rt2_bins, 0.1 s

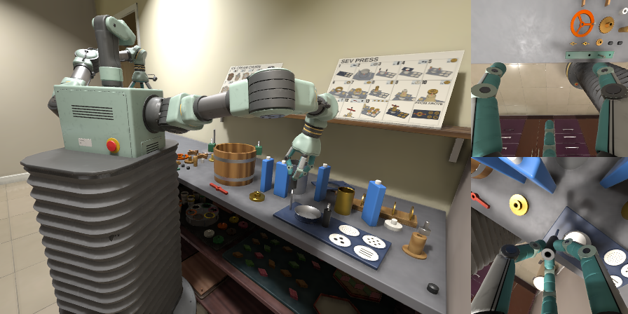R 138 -617 949, 9 22 -97, -48 -85 -23, 16, tips 0 -15 146, 13 8 146, -16 9 146. L 560 291 1162, 0 0 -100, 0 -100 0, 142, tips 0 82 147, 71 -41 147, -71 -41 147. Base. Camera -600 -573 1213, 93 22 -28, 24 -97 4

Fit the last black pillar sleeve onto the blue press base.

0 128 128 124 128 128 128 253 128 128 128 128 128 128 128 128 128 128 128 128 128 128 128 0 128 128 128 128 128 128 128 128 128 128 128 128
